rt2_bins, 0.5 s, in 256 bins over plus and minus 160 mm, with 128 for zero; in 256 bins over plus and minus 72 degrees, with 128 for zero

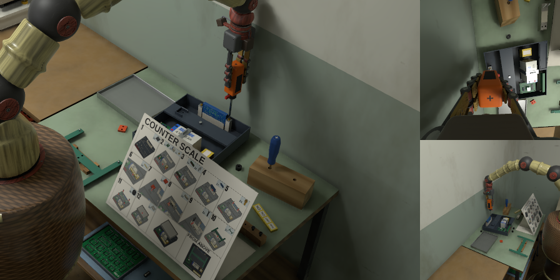R 702 -365 230, -1 -1 -100, -91 41 0, 41. Base. Camera -845 -790 1367, 72 22 -66, 36 -93 8

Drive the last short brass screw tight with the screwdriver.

0 128 128 127 128 128 128 197 128 128 128
